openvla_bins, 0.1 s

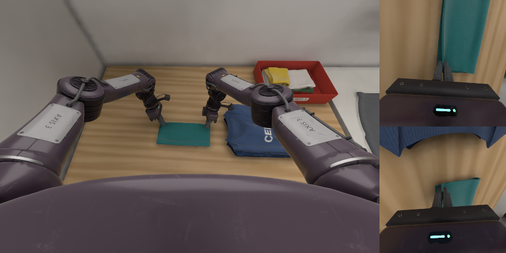R 96 -5 819, -14 71 69, 0 70 -71, 3. L -148 -18 823, 29 68 67, 0 70 -71, 3. Base. Head 0 62. Camera 747, 0 -46 -89

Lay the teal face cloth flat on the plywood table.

128 127 127 128 128 128 69 128 128 127 128 128 128 69 128 128 128 128 128
